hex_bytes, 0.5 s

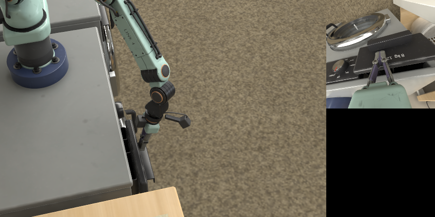R -66 1001 722, -28 96 -7, 24 0 -97, 0. Camera 1806, -1 76 65, 100 1 0

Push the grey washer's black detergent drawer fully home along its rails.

71F7FF84C7F67B1801FFF
